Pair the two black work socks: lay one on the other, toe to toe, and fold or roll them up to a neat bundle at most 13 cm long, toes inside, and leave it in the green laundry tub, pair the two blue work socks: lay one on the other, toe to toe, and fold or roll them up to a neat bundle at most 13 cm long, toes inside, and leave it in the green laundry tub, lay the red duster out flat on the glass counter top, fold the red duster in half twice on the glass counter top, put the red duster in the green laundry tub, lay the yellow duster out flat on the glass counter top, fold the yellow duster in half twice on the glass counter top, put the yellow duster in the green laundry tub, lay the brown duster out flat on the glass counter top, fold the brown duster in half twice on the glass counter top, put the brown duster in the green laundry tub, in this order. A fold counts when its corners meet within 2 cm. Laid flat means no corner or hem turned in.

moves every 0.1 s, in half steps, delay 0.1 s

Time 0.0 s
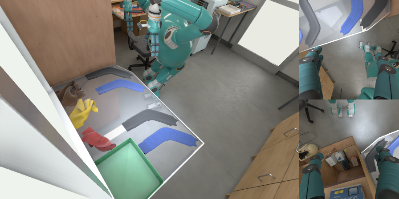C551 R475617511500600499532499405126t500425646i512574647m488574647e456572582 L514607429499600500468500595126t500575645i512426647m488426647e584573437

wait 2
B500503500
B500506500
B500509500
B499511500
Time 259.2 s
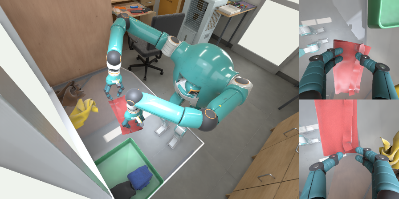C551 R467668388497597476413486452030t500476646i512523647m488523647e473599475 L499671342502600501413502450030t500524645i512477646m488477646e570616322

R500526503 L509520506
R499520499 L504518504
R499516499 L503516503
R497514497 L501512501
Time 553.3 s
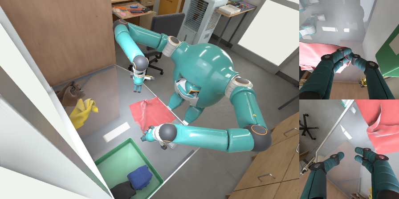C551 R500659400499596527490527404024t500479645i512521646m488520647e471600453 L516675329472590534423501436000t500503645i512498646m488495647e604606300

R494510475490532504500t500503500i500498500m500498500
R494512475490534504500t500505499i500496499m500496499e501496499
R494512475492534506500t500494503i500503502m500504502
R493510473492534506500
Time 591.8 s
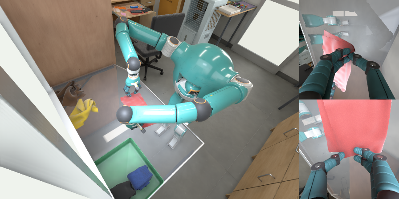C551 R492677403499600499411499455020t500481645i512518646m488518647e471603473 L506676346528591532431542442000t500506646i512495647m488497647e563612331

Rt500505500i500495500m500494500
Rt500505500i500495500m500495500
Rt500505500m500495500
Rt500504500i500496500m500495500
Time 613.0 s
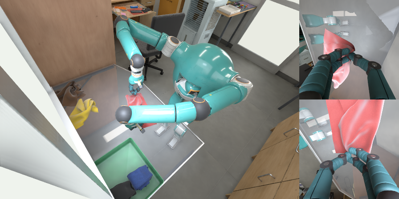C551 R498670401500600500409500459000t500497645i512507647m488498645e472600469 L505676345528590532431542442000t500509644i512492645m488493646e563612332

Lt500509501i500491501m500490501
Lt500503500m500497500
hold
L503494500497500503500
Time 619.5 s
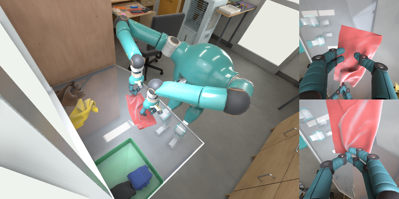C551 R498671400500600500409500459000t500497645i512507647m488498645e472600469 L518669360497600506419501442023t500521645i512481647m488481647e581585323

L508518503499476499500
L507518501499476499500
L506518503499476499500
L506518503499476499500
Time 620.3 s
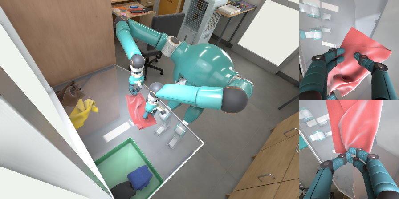C551 R498671400500600500409500459000t500497645i512507647m488498645e472600469 L520676361497600504435501424023t500521645i512481647m488481647e579585324

L500510500
Li500499500
hold
Lt500499500i500498501
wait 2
Lt500496500i500503501m500504500
hold
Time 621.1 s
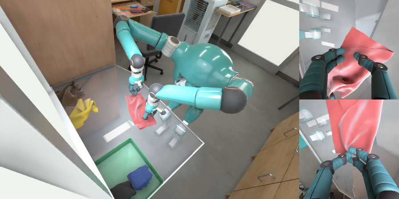C551 R498671401500600500409500459000t500497645i512507647m488498645e472600469 L520677361496600504435501424021t500520645i512482646m488481646e579585324

Lt500496500i500503501m500505500
Lt500496500i500503501m500505500
Lt500496500i500503501m500505500
Lt500496500i500504501m500505500
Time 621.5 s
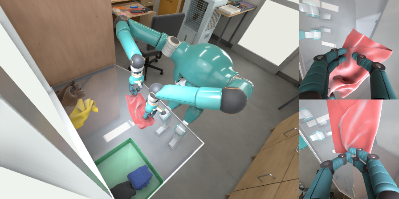C551 R498671401500600500409500459000t500497645i512507647m488498645e472600469 L520677361496600504435501424011t500515645i512487646m488487646e579585324

Lt500495500i500504501m500505500
Lt500495500i500504501m500505500
Lt500495500i500504501m500505500
Lt500495500i500504501m500505500
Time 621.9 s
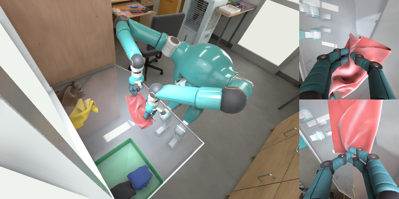C551 R498671401500600500409500459000t500497645i512507647m488498645e472600469 L520677361496600504435501424002t500510645i512492646m488492647e579585324

Lt500494500i500504501m500506500
Lt500499499i500499500m500507499
Lt500492496i500505498m500507497
Lt500483491i500512494m500513493
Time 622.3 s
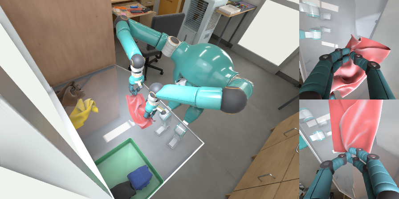C551 R498671401500600500409500459000t500497645i512507647m488498645e472600469 L520677361496600504435501424000t500510647i512493647m488495648e579585324

Lt500475486i500519491m500518490
Lt500474486i500520491m500519490
Lt500474486i500519491
hold
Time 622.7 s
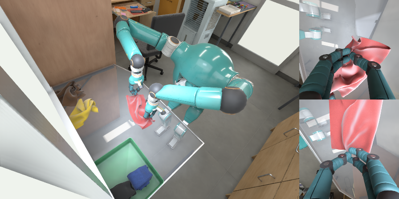C551 R498671401500600500409500459000t500497645i512507647m488498645e472600469 L520677361496600504435501424000t500508646i512495646m488496647e579585324

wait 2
L501504499
L501496499e500492506
L500486497
L497478497
L497476497
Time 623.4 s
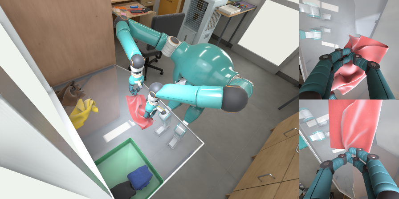C551 R498671400500600500409500459000t500497645i512507647m488498645e472600469 L520675361496600504435501424000t500507646i512495646m488496647e579584325

L497476497
L497478497
R500500500 L499486499
hold
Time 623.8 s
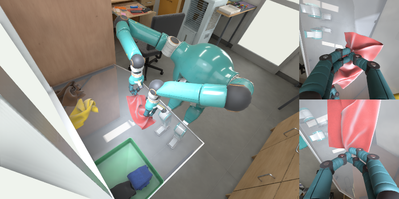C551 R498671400500600500409500459000t500497645i512507647m488498645e472600469 L519671360496600504435501424000t500507646i512495646m488496647e581582324

hold
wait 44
R490504496 L500506500500504500500
R480510492 L500512500500510500500
R476514490 L500516500500512500500
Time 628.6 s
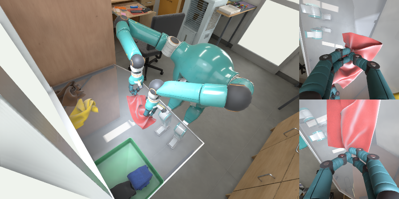C551 R497671400500600500409500459000t500497645i512507647m488498645e472600469 L519671360497600504434501424000t500506646i512495647m488496647e581582324

R476512490 L500516500500512500500
R476510490 L501514501500512500500
R477510492 L501512501499512501500
R486508494 L500508500
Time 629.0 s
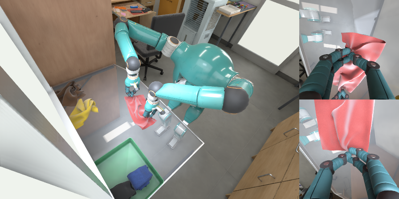C551 R492673398500600500409500459000t500497645i512507647m488498645e471602468 L519674360497600504428501431000t500506646i512495646m488497647e580584324

L500504500
hold
hold
hold
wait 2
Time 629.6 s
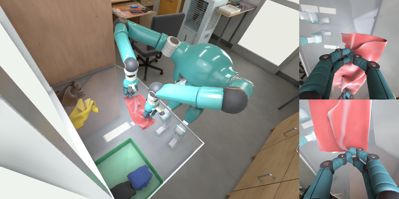C551 R490674397500600500409500459000t500497645i512507647m488498645e471603468 L519675360497600504426500433000t500506646i512495646m488497647e580585324

Rt500517489i500484492m500490494 Lt500481488i500515492m500514492
Rt500502496i500496496m500504498 Lt500495495i500503497m500501497
Rt500487500i500509499m500515501 Lt500510500i500489500m500488500
Rt500484501i500513500m500520502 Lt500514501i500486501m500484501
Rt500481502i500514501m500516502 Lt500515501i500485501m500484501
Rt500490501i500508501m500510501 Lt500508500i500492500m500491500
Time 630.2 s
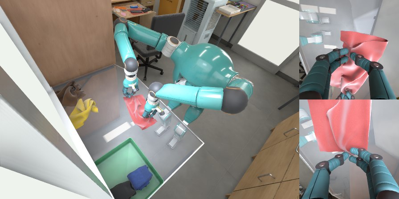C551 R490674397500600500409500459013t500484645i512515646m488514646e471603468 L519675360497600504426500433015t500517645i512485646m488485646e580585324

Rt500497500i500503500 Li500497500m500497500
hold
Rt500501500
Lt500499500
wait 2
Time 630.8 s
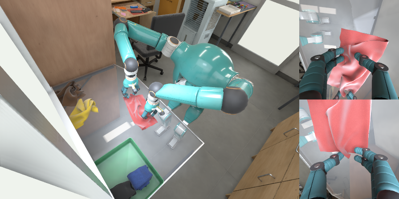C551 R490674397500600500409500459024t500479645i512520646m488520646e471603468 L519675360497600504426500433025t500521645i512479647m488480647e580585324

R500490500 L501492499500504500500
R500482500 L501482499500508500500
R500478500 L501478499500510500500
R504480501 L503480497500510500500
R521484504 L504484490500512500500
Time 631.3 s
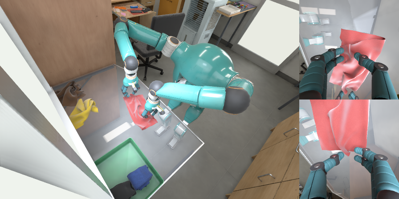C551 R490671397500600500409500459024t500479645i512520646m488520646e471602468 L519672360497600504423500437024t500521645i512479647m488480647e581584323

R540490508500498500500 L507486484500514500500
R547490510 L510488482500516500500
R548490511500498500500 L510488482499516501500
R548492511501496499500e503484492 L510488482499516501500
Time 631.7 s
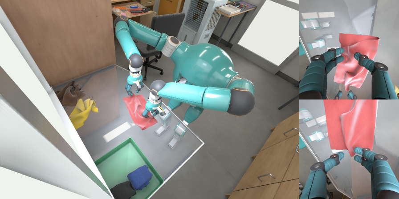C551 R497668399500600500409499459024t500479645i512520646m488520646e471600468 L521669357497600504417500445024t500521645i512479647m488480647e584583321

R545492511e503486489 L508488483500514500500
R528494506500498500500 L506494489500508500500
L501498496
hold
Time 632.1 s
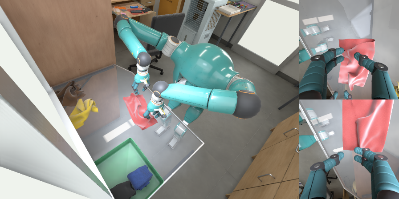C551 R506667401500600500410500457024t500479645i512520646m488520646e472598466 L523667354497600504412499453024t500521645i512479647m488480647e587583319

R499500501
R500502500t500502500i500498500m500498500 L501502499
R500514497500506500500t500503499m500497499 L506516497500496500500
R499528493500512500500t500502500m500498500 L511530497500492500500
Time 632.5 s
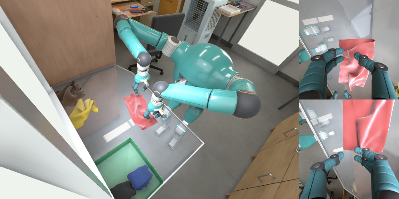C551 R506667401500600500410500456023t500479645i512520646m488520647e472598466 L523667354497600504412499453024t500521645i512479647m488480647e587583319

R499536490500514500500t500504499i500497499m500497499 L516536496501490499500
R500534492500512500500t500499500i500501500m500501500 L514536494501490499500
R499526496500508500500t500499501i500500501m500501501 L508530497
R499520499i500500501m500501501 L503520500500498500500
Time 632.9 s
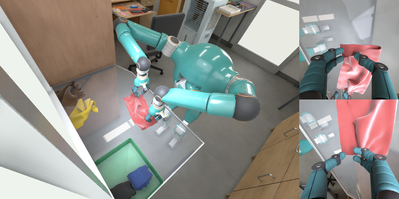C551 R505674399500600500406500465018t500482645i512518646m488517646e471601463 L525674353497600504415500447024t500521645i512479647m488480647e587585317

R500518500 L500516500
R500516500 L500516500
R500510500
L500506500
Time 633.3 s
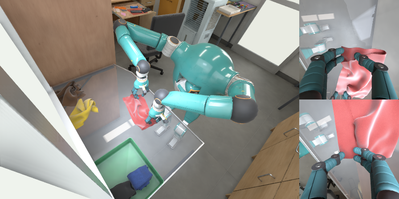C551 R505677399500600500406500466020t500481646i512518647m488518647e470603462 L526678353497600504415500447024t500521645i512480646m488480647e586587317

Ri500501500
Li500499501
Rt500505500i500496500m500496500 Lt500497500i500502501m500504500
Rm500495500 Lt500496500i500503501m500505500
R500504500t500505500i500496500 Lt500496500i500503501m500505500
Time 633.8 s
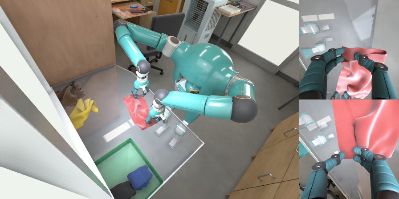C551 R505677399500600500406500466018t500482646i512517646m488517646e470603462 L526678353497600504415500447022t500520645i512481646m488481646e586587317

Rt500505500i500496500m500496500 Lt500496500i500503501m500505500
Rt500505500i500496500m500496500 Lt500496500i500503501m500505500
Rt500505500i500496501m500496501 Lt500496500i500503501m500505500
Rt500505500i500496500m500496500 Lt500496500i500503501m500505500
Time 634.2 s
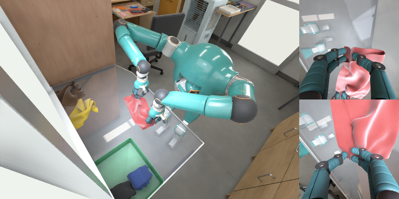C551 R506678399500600500406500466006t500488646i512512646m488511646e470603462 L526678353497600504415500447011t500515645i512487646m488487646e586587317

Rt500505500i500496500m500496500 Lt500496500i500503501m500505500
Rt500506500i500495500m500495500 Lt500496500i500503501m500505500
Ri500495500 Lt500496500i500503501m500505500
Rt500506499i500495500m500495500 Lt500496500i500503501m500505500
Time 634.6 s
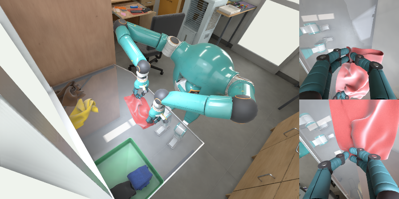C551 R506677399500600500406500466000t500493646i512507647m488507647e470603462 L526678353497600504415500447000t500510645i512492646m488493647e586587317

Rt500502499i500494500m500499500 Lt500495500i500503501m500505500
Rt500507497i500496498m500495498 Lt500499500i500504501m500506500
Rt500516492i500490495m500488495 Li500505500
Rt500524486i500484491m500482491 Li500506500m500502499
